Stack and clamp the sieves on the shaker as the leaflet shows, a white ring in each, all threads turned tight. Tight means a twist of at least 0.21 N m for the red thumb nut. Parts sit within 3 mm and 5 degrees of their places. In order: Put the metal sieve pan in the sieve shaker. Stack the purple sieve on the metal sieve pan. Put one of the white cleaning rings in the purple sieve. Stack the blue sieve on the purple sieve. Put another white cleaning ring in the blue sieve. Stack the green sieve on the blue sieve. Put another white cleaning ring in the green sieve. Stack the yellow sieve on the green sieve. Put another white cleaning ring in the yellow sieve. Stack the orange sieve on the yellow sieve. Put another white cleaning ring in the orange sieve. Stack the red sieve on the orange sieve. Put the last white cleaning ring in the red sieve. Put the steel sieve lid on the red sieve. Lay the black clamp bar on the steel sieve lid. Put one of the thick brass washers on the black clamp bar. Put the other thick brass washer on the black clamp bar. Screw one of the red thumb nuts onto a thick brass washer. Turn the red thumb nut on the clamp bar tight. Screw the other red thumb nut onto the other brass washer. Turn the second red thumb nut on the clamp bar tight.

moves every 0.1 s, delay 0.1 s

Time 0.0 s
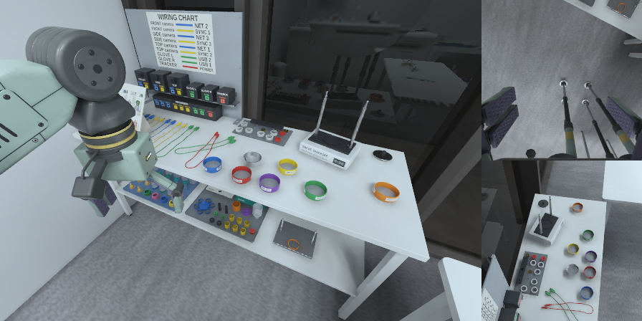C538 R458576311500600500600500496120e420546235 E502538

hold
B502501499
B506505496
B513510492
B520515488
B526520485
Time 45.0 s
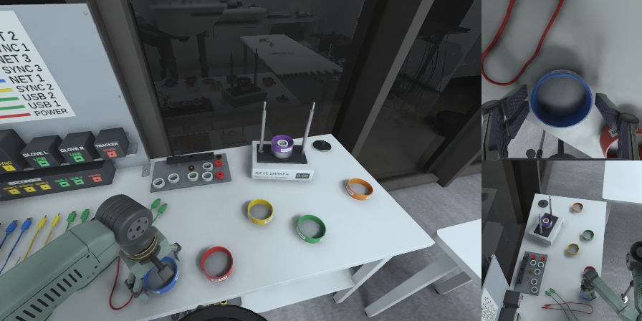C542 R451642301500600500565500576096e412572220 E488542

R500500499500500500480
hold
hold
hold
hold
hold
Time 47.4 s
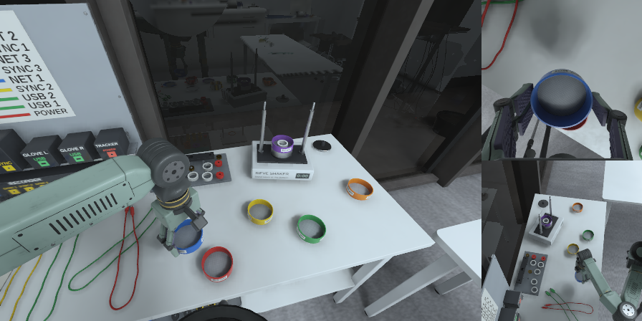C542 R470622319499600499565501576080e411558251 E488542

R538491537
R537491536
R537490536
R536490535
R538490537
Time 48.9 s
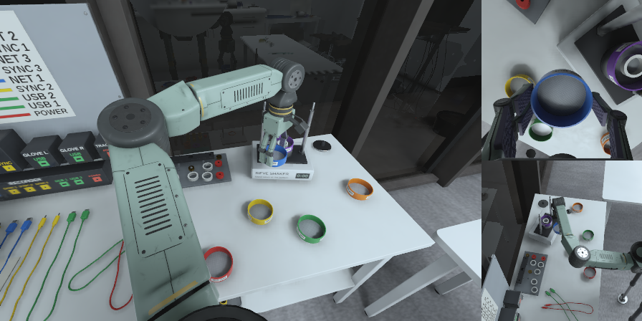C542 R531607381500600499565501576080e461551324 E488542

R519498547
R514499542
R510500536
R505500525
R501501515
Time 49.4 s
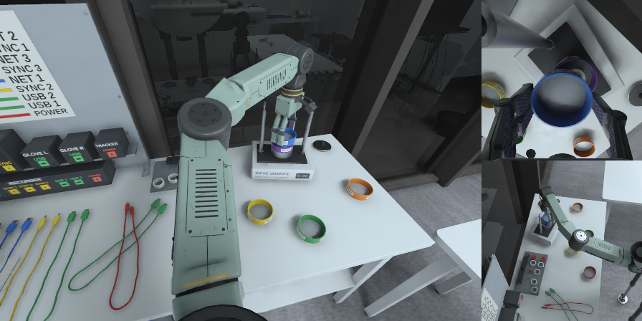C542 R541606404500600499565501576080e488556333 E488542

R499500509
R500500505
R500500503
hold
hold
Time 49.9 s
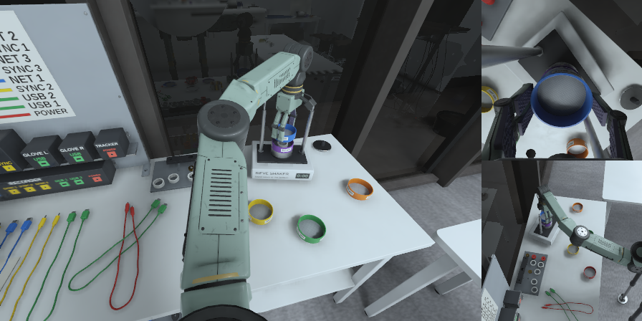C542 R542606409500600500565500576080e493557334 E488542

R500507499
R500513499
R500514500
R499511500
R499508500
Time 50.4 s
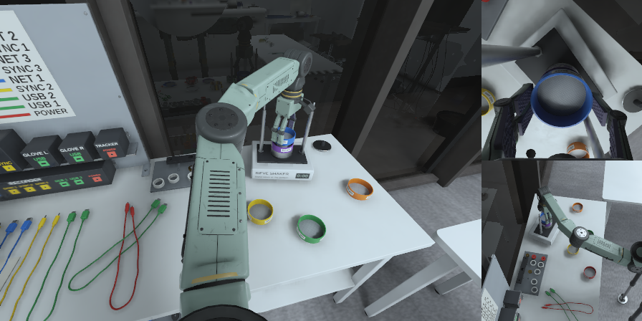C542 R542610409500600500565500576080e492559334 E488542

R500506500
hold
R500501500
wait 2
R500501500500500500513
hold
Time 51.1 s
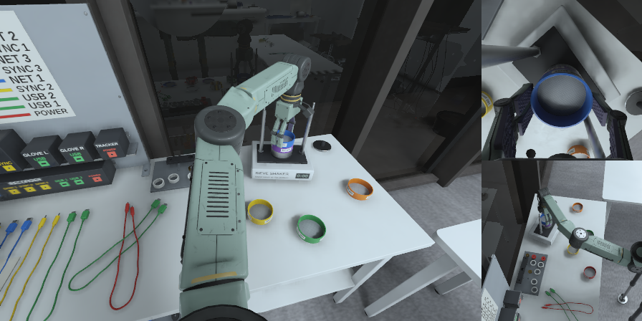C542 R542613409500600500565500576080e491560334 E488542

hold
hold
hold
hold
R500496500
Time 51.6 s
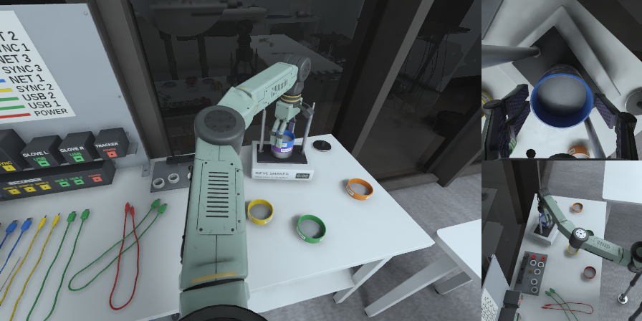C542 R542613409500600500565500576093e491560334 E488542

R500489500
R500483499
R500480498
R500484491
R499490479
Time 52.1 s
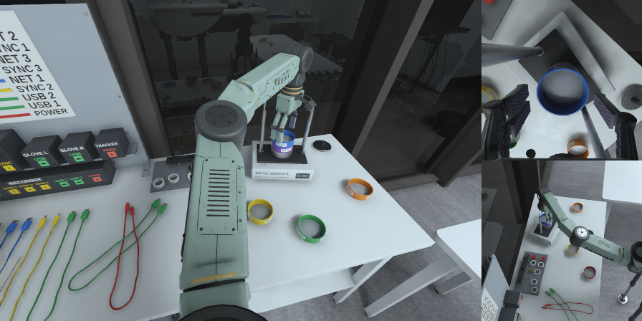C542 R542605408500600500565500576093e492557334 E488542

R498496467500500500460
R498501458500500500460
R498504453499500500460
R498504453499500500460
R499504457e474491488
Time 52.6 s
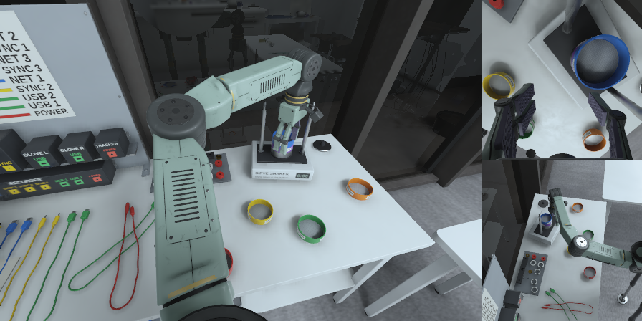C542 R541605387500600501565499576075e474552329 E488542

R499504465
R499503475
R499502484
R500501491
R500500494
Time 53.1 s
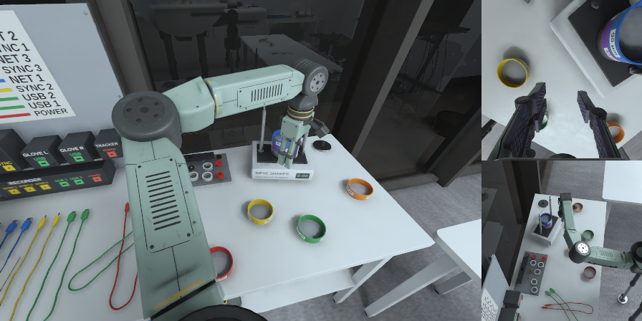C542 R540606373500600501565500576047e464548324 E488542

R500500497
hold
hold
B500498500
B500493500
B500487500
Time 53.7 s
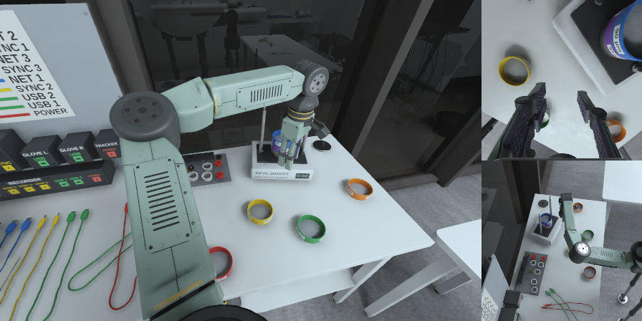C542 R540606371500600500565500576047e464548324 E488542

B499480500
B499473500
B499468500
B499465500
B499463500
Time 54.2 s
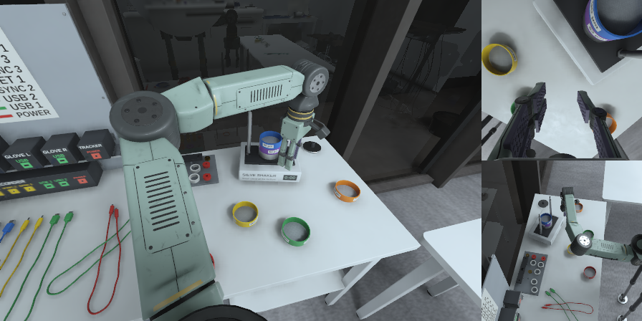C542 R540606371500600500565500576047e462548323 E488542

B499461500
B498461500
B498463500
B499466500
B499470500
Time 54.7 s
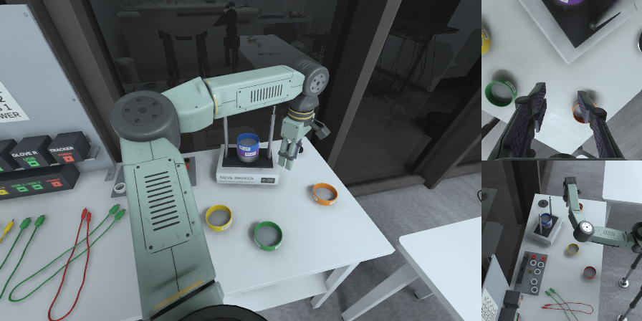C542 R540606372500600500565500576047e462548324 E488542

B499475500
B500480500
B500487499
hold
hold
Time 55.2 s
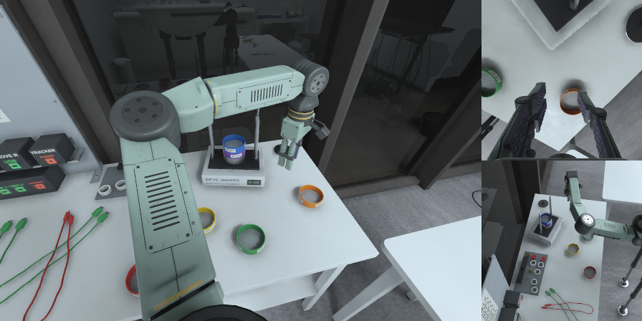C542 R540606371500600500565500576047e463548324 E488542

hold
hold
hold
hold
hold
R489502500
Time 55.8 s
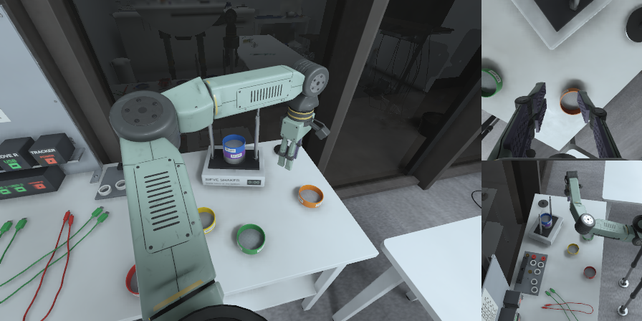C542 R540606371500600500565500576047e464548324 E488542

R477503500500499500500
R463505500500498500500
R453507500500498500500
R448508500500498500500
R447508500499497500500
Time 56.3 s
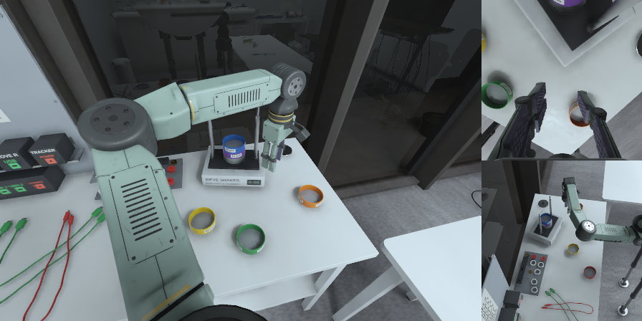C542 R525608372500600501563500578047e452549318 E488542

R446508500499497500500
R446508500500497500500
R446508500500497500500
R446507500500497501500
R446508500500496501500
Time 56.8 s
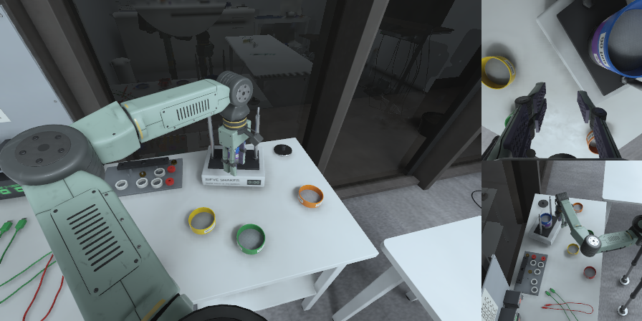C542 R495613372501600500559499581047e434553304 E488542

R446508500499496501500
R446508500499497500500
R447508500500497500500
R446508500500496501500
R446508500500496501500
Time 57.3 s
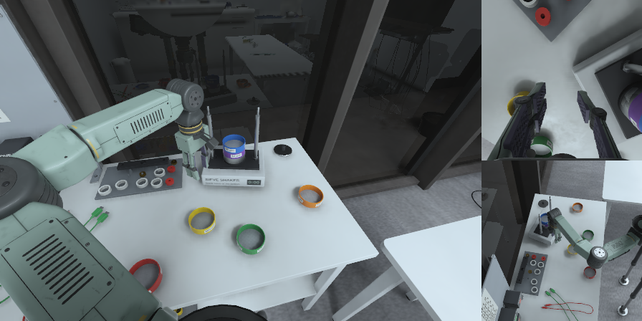C542 R465617372501600500553500585047e423557291 E488542

R446508500500496500500
R445508500500496500500
R446508500500497501500
R447508500500497501500
R447508500500496501500
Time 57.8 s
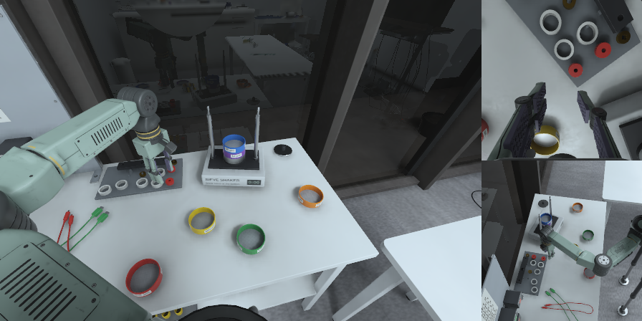C542 R435622372501600500547500588047e418561283 E488542

R447507500501497501500
R446508500501497501500
R445508500500497501500
R446508500500497500500
R448508501500497500500
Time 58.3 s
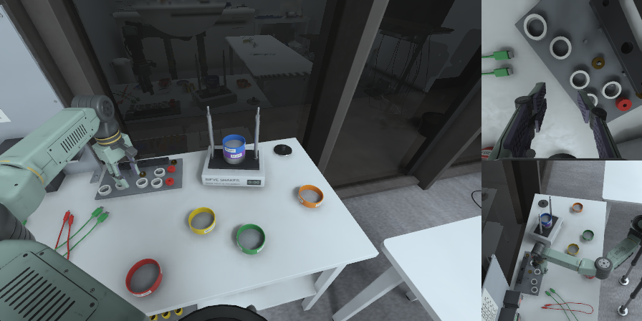C542 R405626371500600500542500591047e416566282 E488542

R454507501501498501500
R461505501501498502500
R473504501
R484502501
R491501501
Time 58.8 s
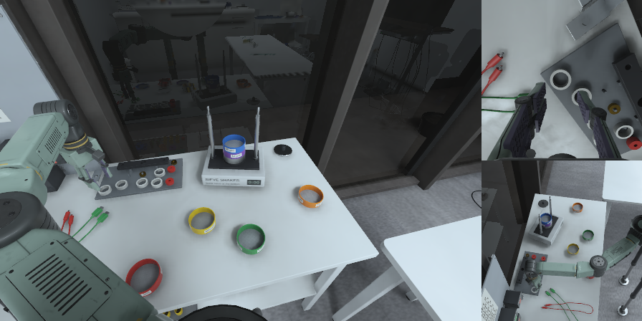C542 R382630371501600500538500592047e419570289 E488542

R496500501
R499500501
R499500501500499500500
hold
R501500501500500500500
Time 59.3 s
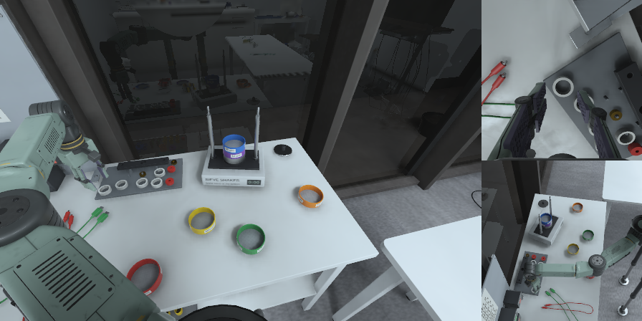C542 R379630371500600500538500593047e420571291 E488542

hold
hold
R501508500
R501517501
R501521501
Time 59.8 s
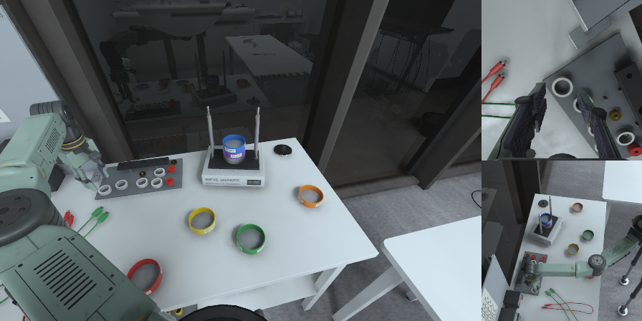C542 R380631372500600500538500593047e420571291 E488542

R501520500
R500515500
R500510500
R500505500
hold
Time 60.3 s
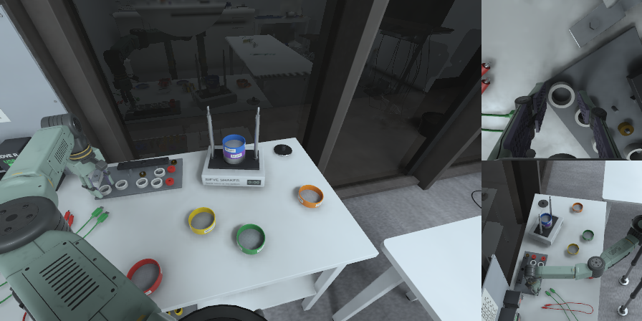C542 R380640372500600500538500593047e420576291 E488542

hold
R500500500500500500484
hold
hold
hold
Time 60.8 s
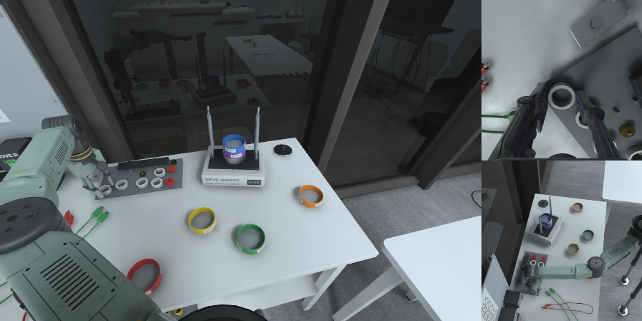C542 R380641372500600500538500593040e420576291 E488542

hold
hold
hold
R500500500500500500490
hold
hold
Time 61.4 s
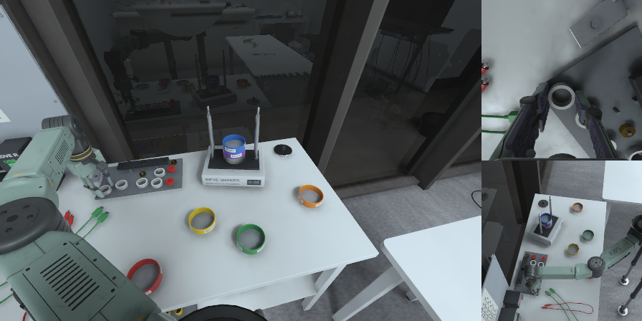C542 R380641372500600500538500593038e420576291 E488542

hold
hold
R500492500
R500484500
R501477500
R503475500
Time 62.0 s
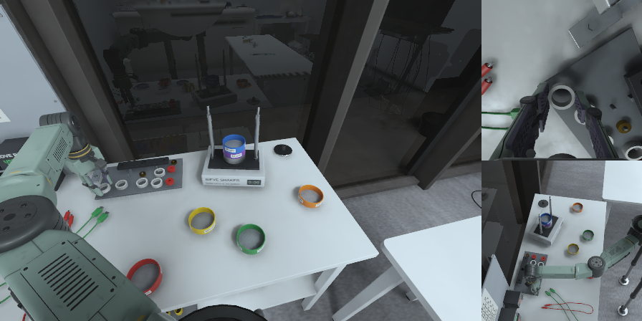C542 R380637372500600500538500593038e420574291 E488542

R512477500500501500500
R525480500500502500500
R538483501500503500500
R546486500499503499500
R551487501499503499500
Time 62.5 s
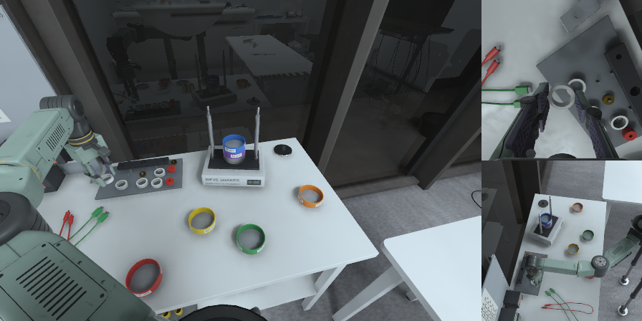C542 R390625372499600500540500592038e418567286 E488542

R552487501500503499500
R551487500500503499500
R552487500500504499500
R552488501499504499500
R551488502499504499500
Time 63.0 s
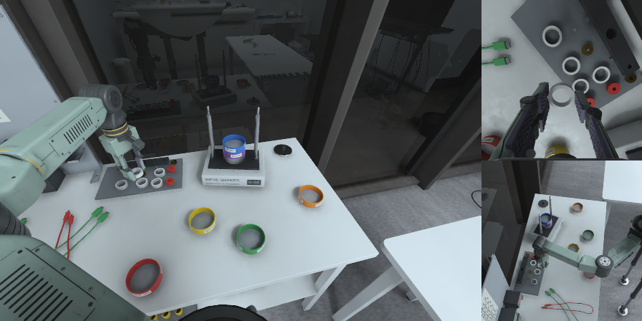C542 R418618372499600501546500589038e417561282 E488542

R551488502500504499500
R553486501500504499500
R552486500500504499500
R552487501500504499500e511487514
R550488501499504500500
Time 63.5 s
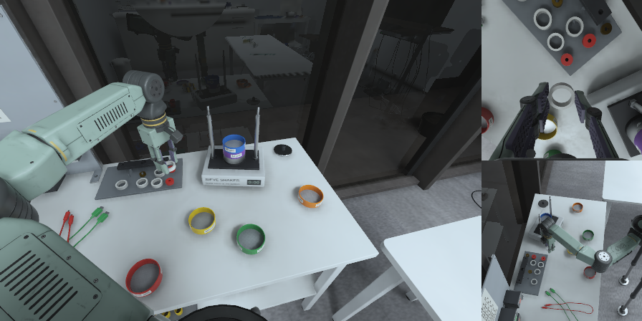C542 R447611373500600500552500585038e421556286 E488542

R550488501499504500500
R551487504500504499500
R550488508500504499500
R548489516500503500500
R544491524500503500500
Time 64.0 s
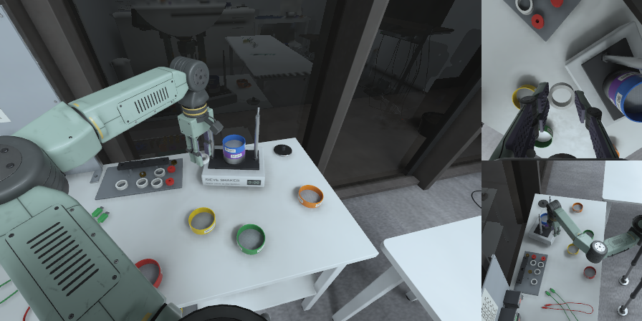C542 R475604375500600500559500581038e429550297 E488542

R537493534500504499500
R529495540501503499500
R519498538501502500500
R513499533501502501500
R506500523
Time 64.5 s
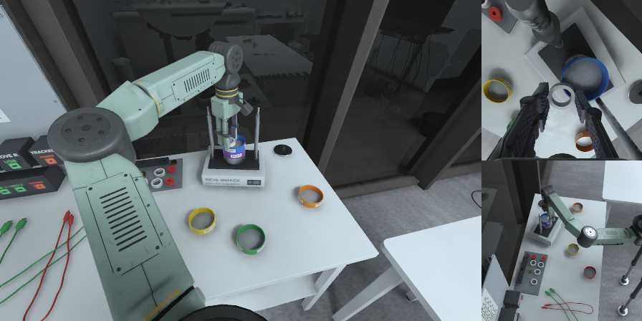C542 R493601393500600499563501578038e448551316 E488542

R502501514502501500500
R501501509
R500500505
R500500502
hold
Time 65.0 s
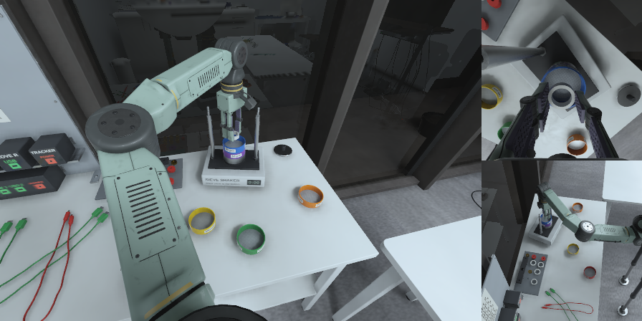C542 R496601400500600500564500576038e455552321 E488542

hold
R501507501
R503514502
R502516502
R501513501
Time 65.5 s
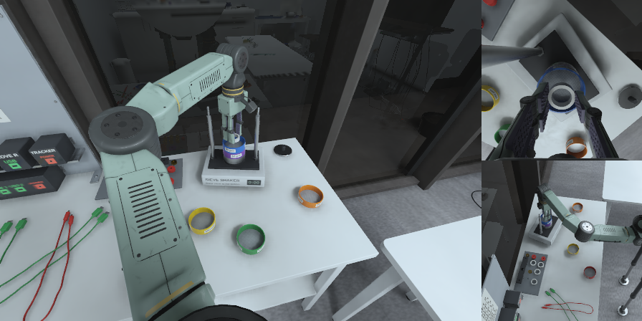C542 R496605401500600500564500577038e455553321 E488542

R500512499
R500511499
R500509500
R500507501
R500504500
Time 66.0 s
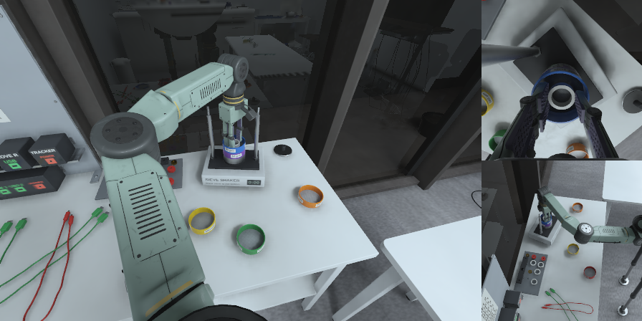C542 R496611401500600500564500577038e454556321 E488542

hold
hold
hold
R499500500500500500510
R499500500500500500503
hold
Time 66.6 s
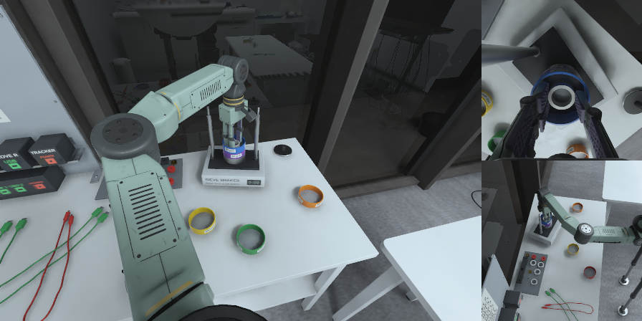C542 R496611401500600500564500577039e453557322 E488542

hold
R500495500
R500487500
R501480499500500500540
R501478496500500500540
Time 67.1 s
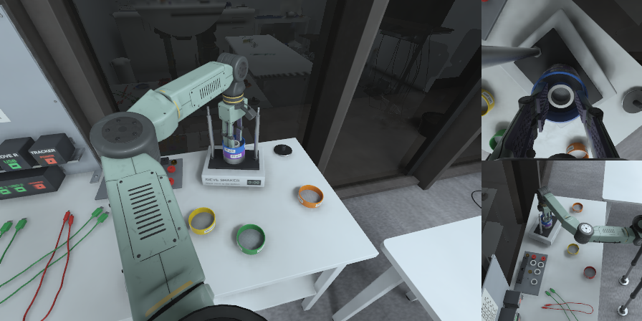C542 R496609401500600500564500577041e454556321 E488542

R503482486500500500540
R505492473499500500540
R506502462499500500540
R508510455500500500533
R509516450
